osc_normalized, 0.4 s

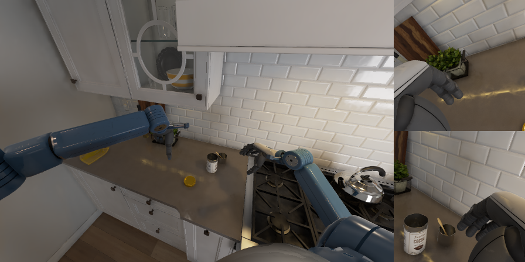R 550 -544 223, 33 33 -88, 91 -36 21, 108, tips 22 2 177, 30 132 178, 6 132 178, -18 132 173, -39 133 152. L 736 -147 324, -1 0 -100, -96 27 1, 107, tips 21 -4 177, 33 -133 178, 9 -133 178, -14 -57 92, -30 -56 83. Camera 139 -41 816, 76 -35 -54, -41 -91 0

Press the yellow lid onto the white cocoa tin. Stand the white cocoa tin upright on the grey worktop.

[0.139, 0.104, -0.078, 0.301, -0.237, -0.252, -0.59, 0.000, -0.010, 0.000, 0.000, -0.008, 0.000, 0.000, -0.007, 0.000, 0.000, 0.000, 0.000, 0.000, -0.006, 0.006, -0.035, -0.166, -0.300, 0.009, 0.008, -0.207, -0.69, 0.002, 0.077, -0.006, 0.006, -0.027, 0.000, 0.000, -0.027, 0.000, 0.000, -0.001, 0.030, -0.005, 0.006, 0.030]
